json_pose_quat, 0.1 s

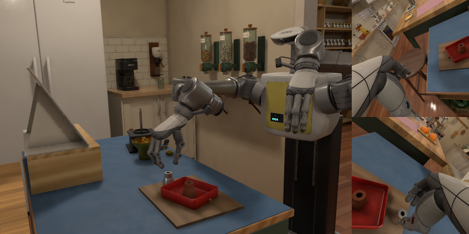R 781 -14 84, 0 0 -100, 96 -29 0, 33, tips 15 26 134, 26 75 135, 7 75 135, -11 44 71. L 560 273 211, 0 0 -100, -94 -35 0, 104, tips 9 10 133, 25 -112 135, 6 -113 135, -11 -113 131. Base. Camera 1326 688 390, -63 -76 -18, -77 64 -4
{"right": {"position": [0.781, -0.014, 0.084], "rotation": [0.001, 0.804, 0.595, -0.002], "gripper": 0.033, "thumb": [0.015, 0.026, 0.134], "index": [0.026, 0.075, 0.135], "middle": [0.007, 0.075, 0.135], "ring": [-0.011, 0.044, 0.071]}, "left": {"position": [0.560, 0.273, 0.211], "rotation": [0.001, 0.822, -0.570, 0.000], "gripper": 0.104, "thumb": [0.009, 0.010, 0.133], "index": [0.025, -0.112, 0.135], "middle": [0.006, -0.113, 0.135], "ring": [-0.011, -0.113, 0.131]}, "base": [0.000, 0.000, 0.000]}

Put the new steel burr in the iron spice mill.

{"right": {"position": [0.781, -0.015, 0.070], "index": [0.026, 0.075, 0.136], "ring": [-0.011, 0.044, 0.070]}, "left": {"rotation": [0.001, 0.822, -0.570, -0.001]}}
